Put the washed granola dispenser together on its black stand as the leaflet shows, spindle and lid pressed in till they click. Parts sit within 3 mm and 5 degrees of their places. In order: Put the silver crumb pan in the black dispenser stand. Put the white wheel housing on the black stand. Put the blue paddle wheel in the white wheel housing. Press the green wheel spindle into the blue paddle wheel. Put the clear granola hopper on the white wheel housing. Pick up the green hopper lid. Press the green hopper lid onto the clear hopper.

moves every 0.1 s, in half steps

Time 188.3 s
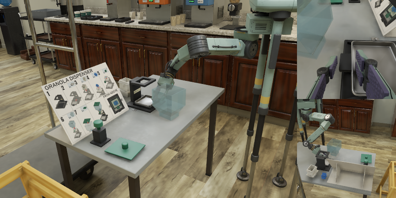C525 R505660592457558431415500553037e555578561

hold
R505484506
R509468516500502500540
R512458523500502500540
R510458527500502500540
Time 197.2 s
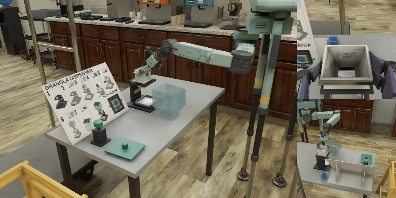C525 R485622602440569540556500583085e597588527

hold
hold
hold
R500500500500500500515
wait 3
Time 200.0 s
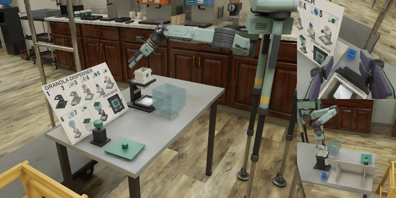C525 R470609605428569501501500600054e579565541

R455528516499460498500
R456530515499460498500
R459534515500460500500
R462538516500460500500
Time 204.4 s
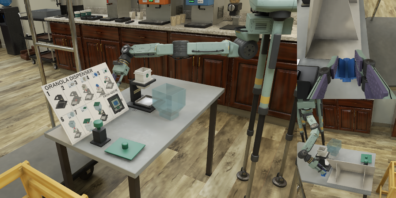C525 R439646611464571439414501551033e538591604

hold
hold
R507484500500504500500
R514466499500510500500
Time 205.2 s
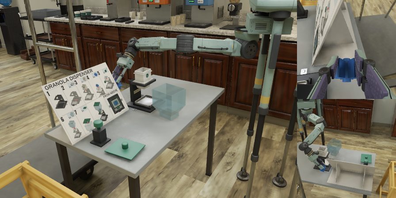C525 R444633611451570449428500570033e542580587

R523450498500540500500
R523450498500540497500
R524450499500540497500
R526450498500540500500
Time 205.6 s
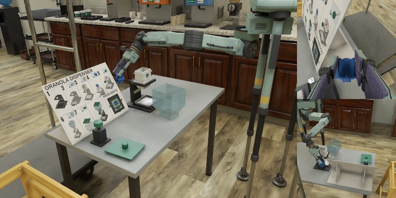C525 R450623611438571465452501587033e550571571

R525450497500540500500
R525452497502538499500
R525452497502540499500
R528450497500540500500
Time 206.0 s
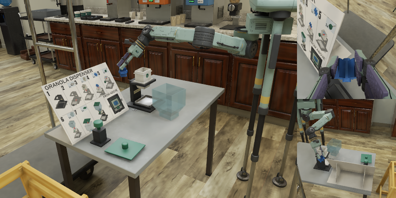C525 R455613610431571484478501598033e560566558

R528452497500540500500
R529452496500540500500
R531456492502540499500
R534460492502540499500
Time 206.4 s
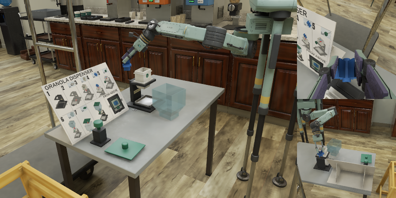C525 R462603610430571504507501600033e571564548

R537468490501540502500
R539476489501540502500
R544484485502540499500
R549490482502540499500
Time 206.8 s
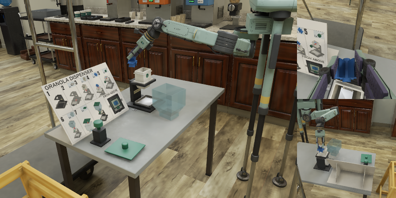C525 R471598607433571524535501594033e581568538

R552500479500538500500
R553508478500536500500
R552512479502526499500
R546516481500516497500
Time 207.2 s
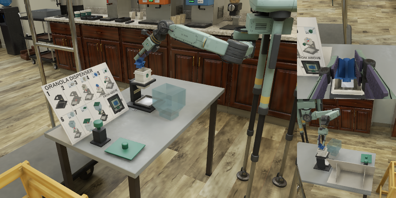C525 R480599603439570537553501585033e590577531

R528526487
R509530496
R500522500
R500508500500500500500
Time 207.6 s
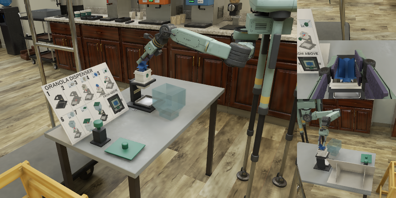C525 R484604602441571539556501583033e593580529

hold
hold
R500504500
R500508500
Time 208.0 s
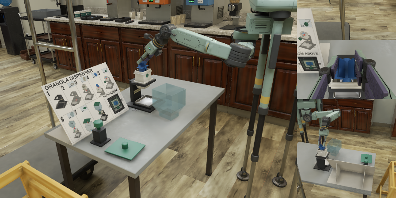C525 R484604602441571539556501583033e594581529

R500510500
R500510500
R500510500
R500510500
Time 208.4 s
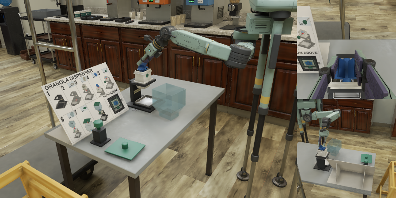C525 R484607602441571539556501583033e594582528

R500508500
hold
hold
hold
R500510500
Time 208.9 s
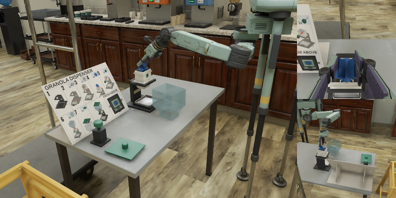C525 R484608602441571539556501583033e594582528

R500524500
R500532500
R498532501
R498526501
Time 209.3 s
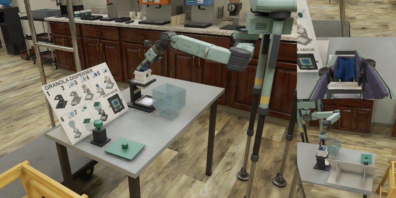C525 R484614602441571539556501583033e594585528

R500520500
R502512499
hold
hold
hold
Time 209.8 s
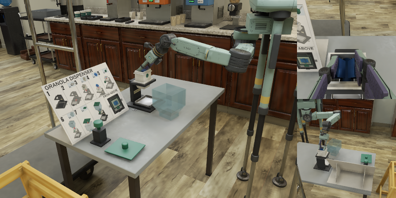C525 R484616602441571539556501583033e594586528

R500500500498500501510
R500500500498500501507
R500500500500500500500
hold
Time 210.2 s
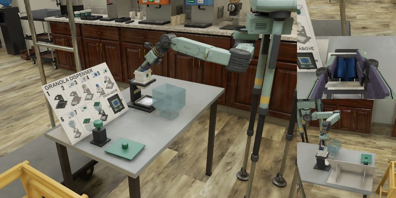C525 R484616602441571538556502583040e594586528

hold
hold
R500482500
R500464500500500500522
R498454494501496502500
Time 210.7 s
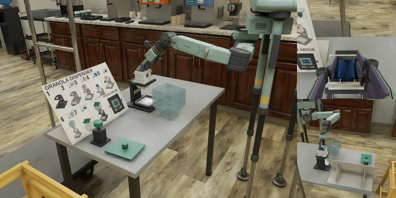C525 R484614602441571539556501583040e594585528

R493458483501490502500
R481470461502480503500
R471482444504472505500
R461494424503464508500
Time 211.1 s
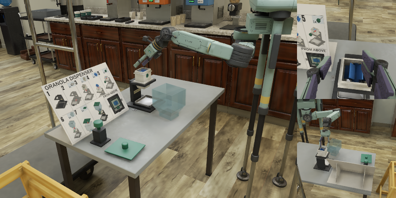C525 R480606595435569531544501590062e596580528

R457502412503462508500
R455512402503460508500
R456520403503460508500
R455530402502460509500
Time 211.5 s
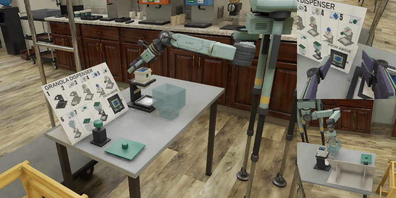C525 R472608575425565513518500598062e598580527

R454534404500460510500
R454540404499460508500e485516503
R456540403499460508500e478518507
R455540402499460508500
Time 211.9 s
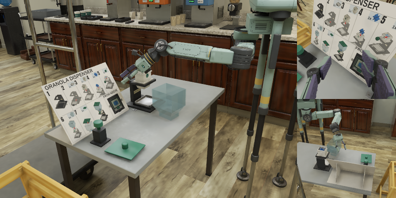C525 R462615555420560492490500599062e595584527

R454542397499460508500
R455546399499460508500
R455544399496460508500
R455544402496460508500
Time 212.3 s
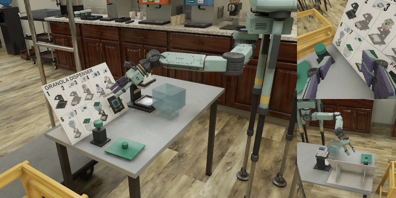C525 R453624534423555469462500593062e588592530

R455544402496460508500e448534531
R458544407495464506500e446530535
R463540416495470506500e449522535
R471532434497482502500e461518529
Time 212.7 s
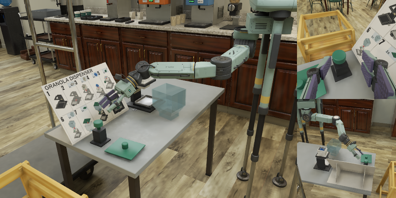C525 R444633514431551449440500580062e577598537

R480518455498492501500
R491508477
hold
hold
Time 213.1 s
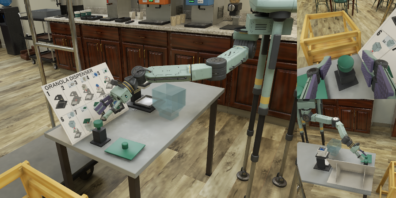C525 R442635508432550446437500578062e573599539

hold
R496514495
R492528489
R487540485
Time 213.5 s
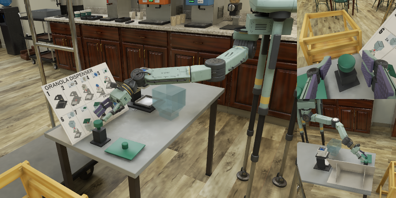C525 R440639506432550446437500578062e573601540

R482542486497500500500
R485536486
R488528491
R494514495
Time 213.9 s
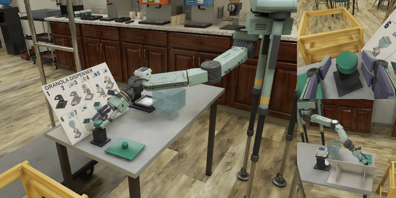C525 R438646504433549445437501578062e569605544

hold
hold
R501498502500500500460
R500498500500500500460
R500500500500500500460
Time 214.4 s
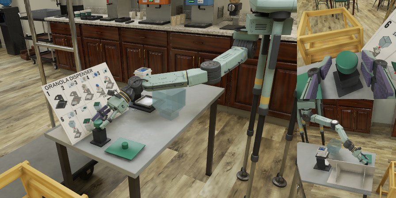C525 R437646503433549445437501578057e568605544

R500500500501500502460
R500500500500500500460
R500500500500500500460
R500500500500500500490
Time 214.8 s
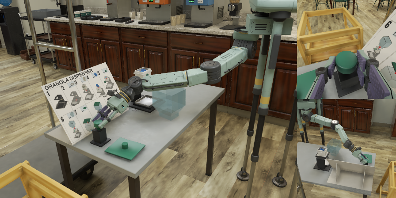C525 R437646503433549445437501578041e568605544

R500500500500500500490
R500498500500500500490
R500488500
R500472500
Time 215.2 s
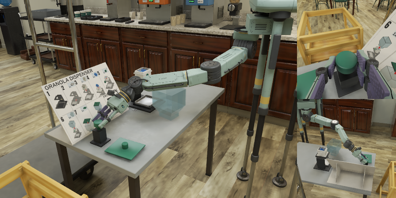C525 R437645504432549445437501578040e569605544

R500458500
R500450500
R500446500
R500446500
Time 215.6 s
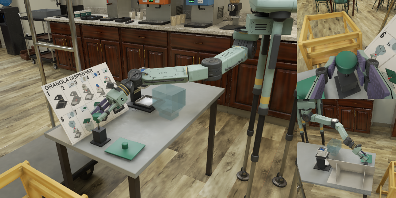C525 R437635504432549445437501578040e569600543

R500454500
R500466500
R500482500
hold
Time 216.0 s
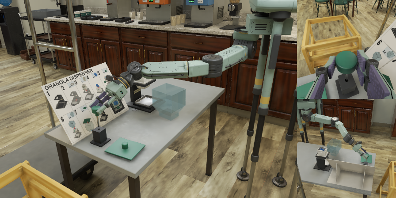C525 R437628504433549445437501578040e569596543

hold
hold
R513496510502498499500
R528494521504496499500
R543490535512490496500
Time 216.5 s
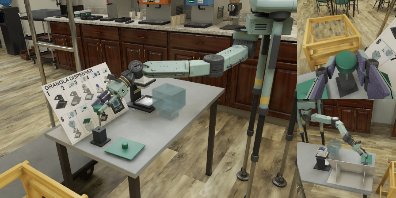C525 R440627506433550445436500577040e572596541

R551488542518482491500e517476485
R553488548524476489500
R552490544527474490500
R552494544529472489500
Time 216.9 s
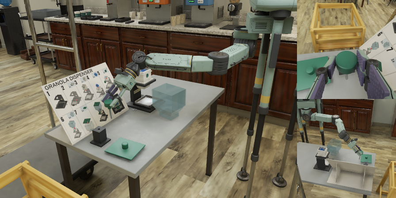C525 R449625514443560444427493568040e575592538

R549492543528472491500
R549492546530474493500
R549492543528474494500
R549490543529474496500
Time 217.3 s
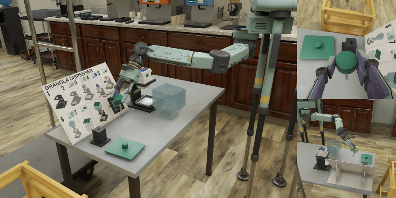C525 R461624524457575449414484549040e575590538

R549490543530472497500
R551492542530472497500
R551492542529474499500
R549492543528474501500
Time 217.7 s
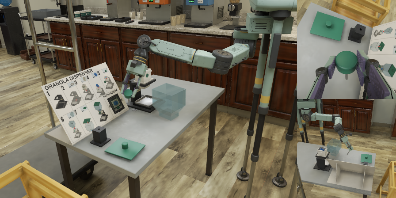C525 R471622533466585459407476527040e578590536

R549492543530472503500
R549492543531472505500
R549492543529474506500
R549490543528474507500
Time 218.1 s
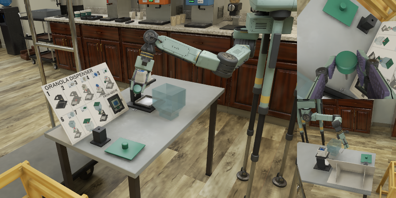C525 R482620542469590471405469503040e582593533

R549492543529474509500e531516482
R549492543529474509500e539502479
R548492544530474510500e543504478
R546492546528474511500e537516483
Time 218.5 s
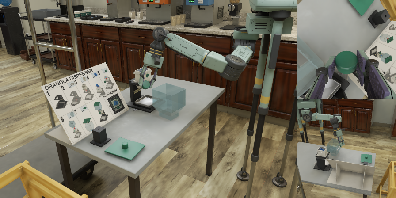C525 R490618550467592481409464482040e590595529

R546498543527474513500e538534484
R546498546525474514500
R544498547525474517500
R542502546523474518500
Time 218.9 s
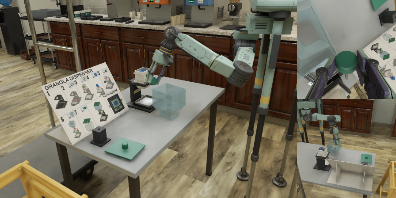C525 R501618560458590492420459456040e598603526

R542504546523472518500
R538506549523474518500
R537510550521476519500
R534514549519478519500e509582518
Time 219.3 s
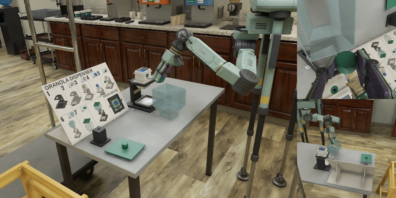C525 R509619570447584497436457436040e605613526

R530516550515480517500e475634553
R526520548510484513500e454644576
R520524545505490506500e459612575
R507518537502494503500e463568557
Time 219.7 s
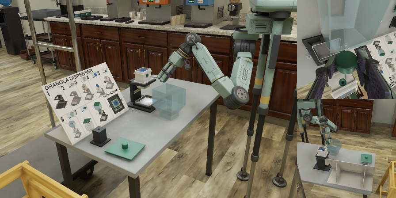C525 R515623580439579497449457426040e599639538

R489508526e466528535
R483502515e475506516
R490502507
hold
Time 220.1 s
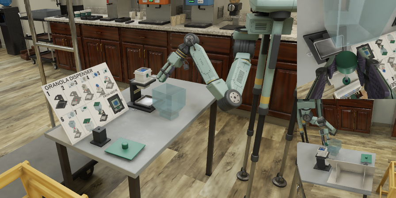C525 R513624584438579496450457425040e594642543

hold
hold
R497498502
R493496508500502497500
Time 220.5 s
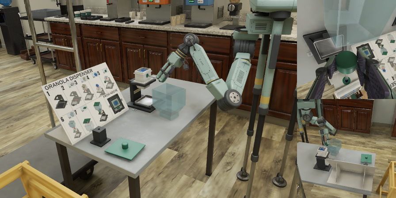C525 R512624584438579496449457425040e594642543

R490496510e483498507
R486498511500500500500e482502513
R483500510e484504512
R484500509e484502509
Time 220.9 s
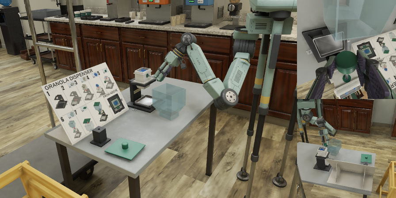C525 R510623586439579497449458425040e590642545

R492500506
hold
hold
R500500500
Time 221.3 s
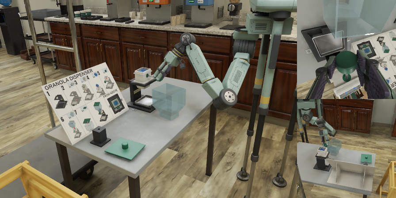C525 R509623587439579497449457425040e589642546

R497500502
R487500510
R476500515e478498514
R468500521e469500523
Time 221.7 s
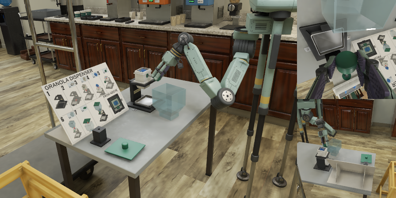C525 R505623589439579497449458425040e586642547

R465500526e468500524
R468500524e471498521
R474500519e477498517
R480500513e484498512
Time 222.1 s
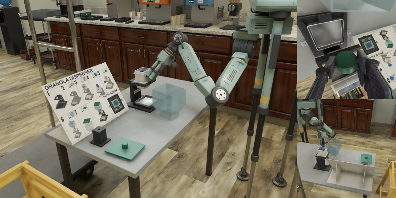C525 R499624594439579497449458425040e580641551

R484500512e487498510
R490500507
hold
R494502505
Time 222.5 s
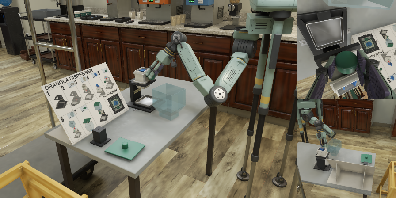C525 R498623594439579496449457425040e579641552

hold
R495502504
R502502499
R508502497
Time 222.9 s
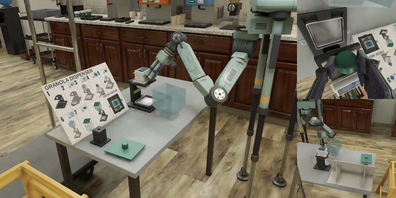C525 R498623594439579497449457425040e579641552

R509502496
hold
hold
R500500500
R496500501499500498510
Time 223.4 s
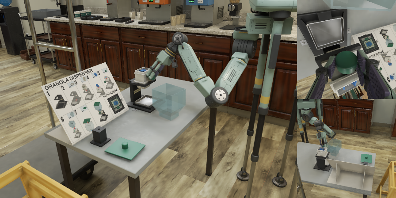C525 R499624594438579497449457425040e580642552

hold
R498500501
hold
hold
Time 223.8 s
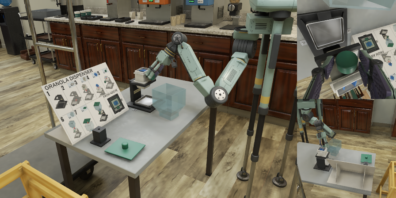C525 R498623594439579497449457425051e579641552

hold
R514500489
R529500479500500500477
R541498472500502500500
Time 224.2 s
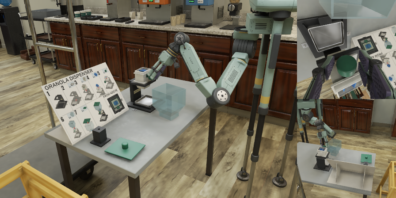C525 R502623591439579497449457425047e582643551

R543498471499504498500
R537498475494508492500
R525496484491514484500e505466469
R516492488486520481500e500438456
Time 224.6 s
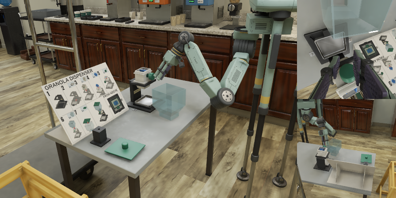C525 R509623587444583497440458432028e586642547

R513490490483524477500e497424452
R511490492482526479500e495422459
R510488493482526479500e494422465
R507488492480526480500e497414465
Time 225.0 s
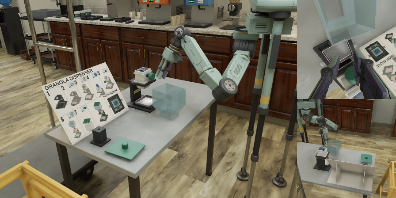C525 R511621585455589495425460447028e585626538

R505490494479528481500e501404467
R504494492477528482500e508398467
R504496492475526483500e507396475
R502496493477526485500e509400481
